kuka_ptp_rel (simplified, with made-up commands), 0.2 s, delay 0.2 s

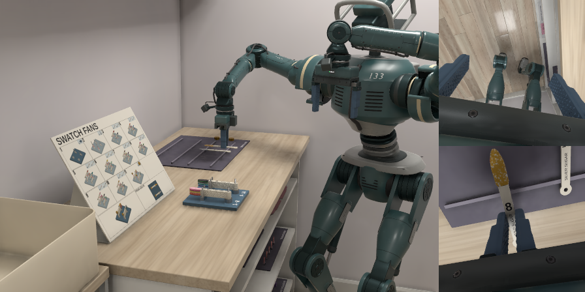R joints 40 106 -57 123 92 -71 83, 285 -453 867, 0 0 -100, -89 -46 0, 11. L joints 124 29 -101 88 -61 98 -122, 459 122 1107, 0 0 -100, 0 -100 0, 110. Torso joints 337. Base. Camera 1706 894 1399, -69 -67 -26, -70 72 0

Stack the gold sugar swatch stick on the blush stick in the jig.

R: PTP_REL {A1 2.60, A2 -12.18, A3 3.34, A4 -3.60, A5 -4.63, A6 -9.57, A7 4.69}
R: GRIP(0.0)
